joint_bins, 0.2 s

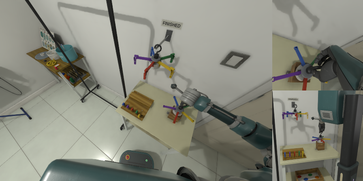R joints 43 62 -64 118 28 -90 98, 483 -283 217, -1 0 -100, 71 -71 -1, 19, tips 15 30 124, 21 63 125, 4 64 125, -13 65 121, -27 60 109. Torso joints 840. Base. Camera 128 6 787, 60 8 -80, 13 -99 0

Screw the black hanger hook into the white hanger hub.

130 153 118 131 138 197 65 119 128 119 128 128 138 128 128 137 128 128 137 128 128 138 128 129 128 128 128
